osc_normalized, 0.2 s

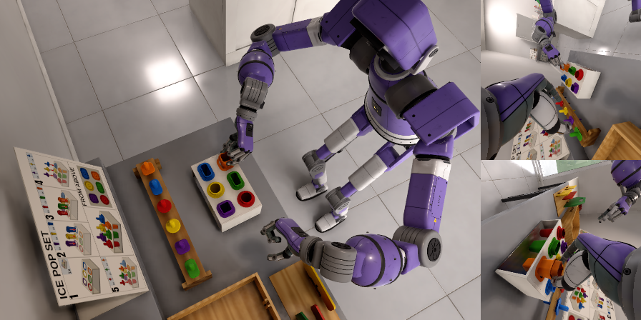R 542 -73 130, 74 -3 -68, 4 100 0, 17, tips 17 25 124, 16 68 125, 7 45 63, -10 43 56. L 581 248 242, 60 -15 -79, 24 97 0, 32, tips 15 -14 124, 15 -80 126, 7 -43 74, -10 -40 66. Base. Camera 788 426 1234, -23 -38 -90, -89 45 3

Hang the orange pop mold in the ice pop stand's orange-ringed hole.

[-0.006, 0.000, -0.110, 0.000, 0.000, 0.000, 0.97, 0.000, 0.000, 0.000, 0.000, 0.000, 0.000, 0.000, 0.000, 0.000, 0.000, 0.000, 0.000, 0.000, 0.000, 0.000, 0.000, 0.000, 0.000, 0.33, 0.000, 0.000, 0.000, 0.000, 0.000, 0.000, 0.000, 0.000, 0.000, 0.000, 0.000, 0.000, 0.000, 0.000, 0.000]
